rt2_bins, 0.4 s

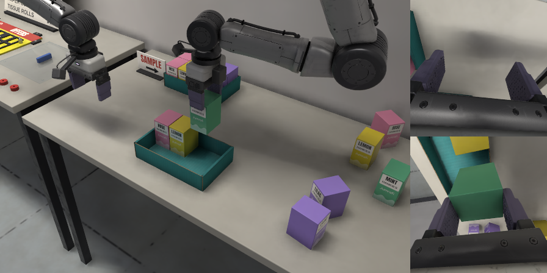R 53 -73 200, 0 0 -100, 100 2 0, 65. L -53 238 162, 0 0 -100, -2 100 0, 94. Base. Camera -612 -553 715, 64 46 -62, 59 -81 1

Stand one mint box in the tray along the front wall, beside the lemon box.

0 123 135 126 129 129 129 85 128 128 128 128 128 128 1 128 128 128
